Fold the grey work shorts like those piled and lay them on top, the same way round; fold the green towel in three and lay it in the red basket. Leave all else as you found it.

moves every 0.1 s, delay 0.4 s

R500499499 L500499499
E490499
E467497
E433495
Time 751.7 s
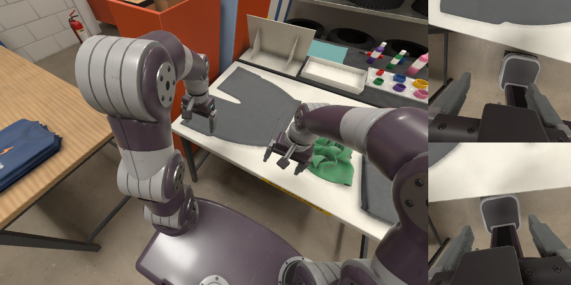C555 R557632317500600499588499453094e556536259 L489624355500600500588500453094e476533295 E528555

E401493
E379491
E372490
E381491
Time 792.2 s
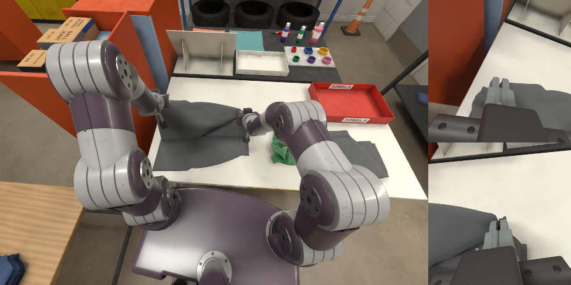C560 R536670390491562578599501512005e546577306 L444641389489566574599500514004e456545306 E512560

R502498516501501500500 L503495528502502501500
R502498514 L503496526502502500500
R502498513501501500500 L503497523502501500500
R502498512 L503497520503501500500
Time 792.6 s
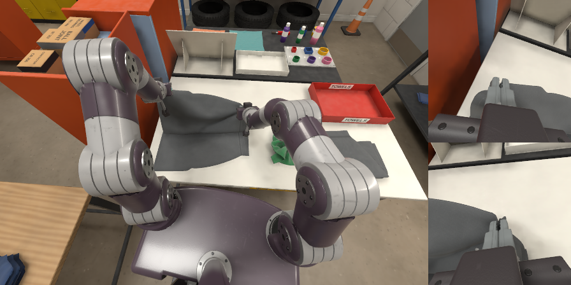C560 R537670399492560579599500510005e546580310 L445639402491564576599500512004e456548313 E512560

R502498510 L502498517
R501498505501500500500 L501498510
hold
hold
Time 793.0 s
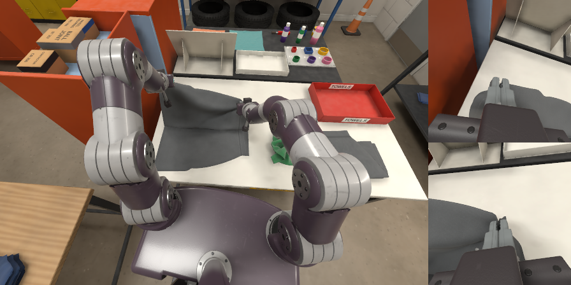C560 R538670405493559580600500509005e547583313 L447638413493562578600500510004e456552319 E512560

hold
hold
hold
hold
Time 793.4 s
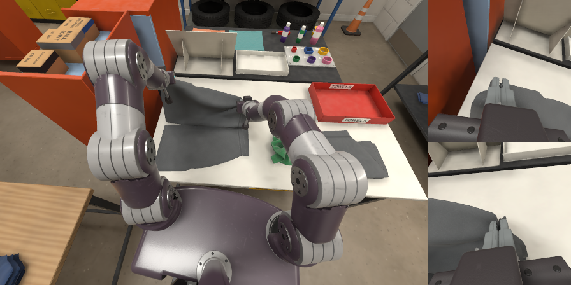C560 R538670406493559581600500509005e547583313 L447638416493561579600499509004e456553320 E512560

hold
hold
hold
hold
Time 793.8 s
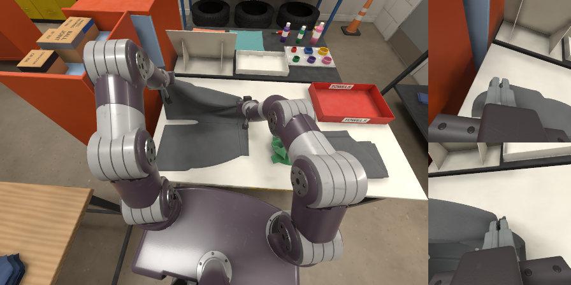C560 R538670406493559580600500509005e547583313 L447638416493561579600499509004e456553320 E512560

hold
hold
hold
hold
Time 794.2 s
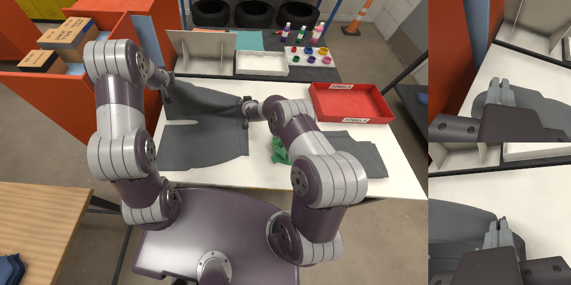C560 R538670406493559581600500509005e547583313 L447638416493561579600499509004e456553321 E512560

hold
hold
hold
hold
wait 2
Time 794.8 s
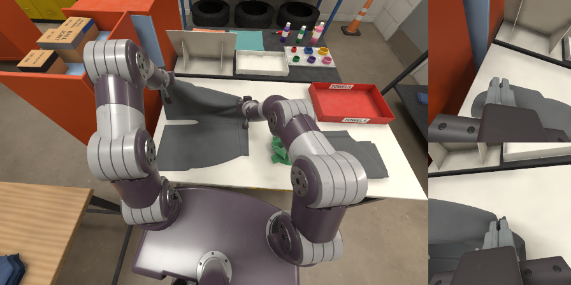C560 R538670406493559581600500509005e547583313 L447638416493561579600499509004e456553320 E512560

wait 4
R500499495 L500499491
R500499491 L499500484501500501500
R499499487501499500500 L498501478501499501500
R499500485 L498502476501499500500
R499499486501499501500 L498503475502499500500
R499501485 L498505474502499501500
R499501484501499500500 L498507473501498501500
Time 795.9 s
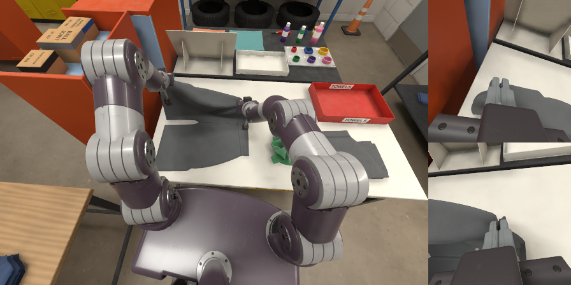C560 R538670404493559581600500509005e547582312 L446639412492561579600500510004e456551317 E512560

R499501483502499500500 L498508472501498501500
R499501483 L498509471502498500500
R499502483501499500500 L497511471502499500500
R499503482502499500500 L497514471502499500500
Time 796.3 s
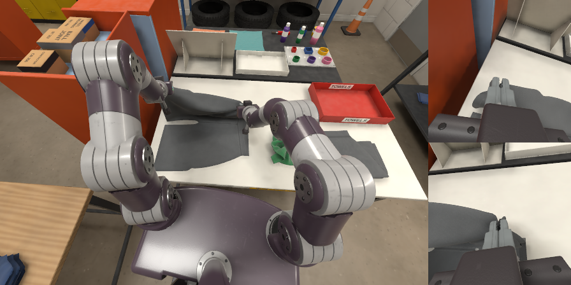C560 R537670398491558581599501510005e546580309 L445641401491559581599500511004e455550313 E512560

R499504481 L498517471502498501500
R499506481501499500500 L498520471503498501500
R499508482502499500500 L498522472503498500500
R498508482 L498524474502499500500
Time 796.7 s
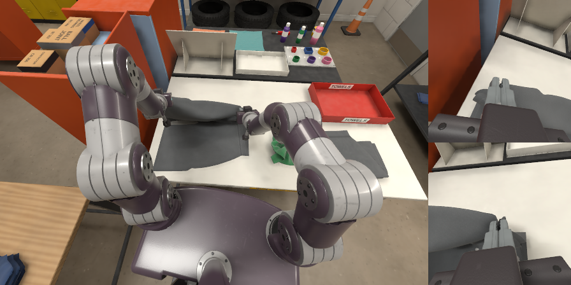C560 R536671391490556582599500512005e546579307 L444645390489556582599500513004e455550311 E512560

R498509483502500500500 L498525476502500501500
R499510484502501501500 L498525478502501501500
R499511484503503501500 L498527479502502500500
R499511485503503500500 L498527481503502500500
